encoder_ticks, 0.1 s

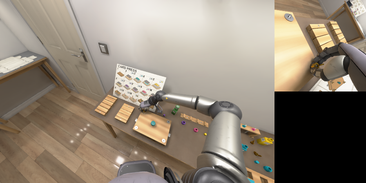R joints 87 50 66 95 117 38 127, 473 -91 867, -1 -2 -100, 18 98 -2, 14, tips 12 27 104, 20 52 105, 6 55 105, -8 34 52. Torso joints 822. Base. Head -5 49. Camera 128 -9 1492, 66 -6 -75, -9 -100 0
3039,2617,2804,3134,3376,2479,3489,14,12,27,104,20,52,105,6,55,105,-8,34,52,822,0,0,2048,1991,2602

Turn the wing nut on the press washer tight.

3204,2589,2571,3242,3155,2245,3966,14,13,27,104,20,53,105,6,53,105,-8,34,53,823,0,0,2048,1991,2602
